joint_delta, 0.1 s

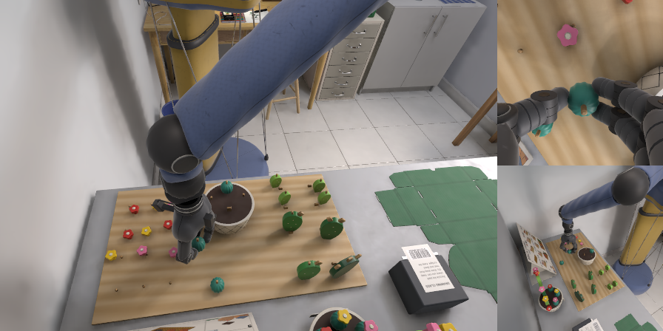R joints 90 39 126 101 55 -7 44, 227 -855 86, 0 0 -100, 4 100 0, 23, tips 0 -23 176, 15 22 178, -15 23 178. Torso joints 894. Base. Camera 410 -1127 740, -15 65 -75, 96 28 4

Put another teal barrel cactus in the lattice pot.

R540460463566518501482485t500521491i500485494m500481493 B500500500
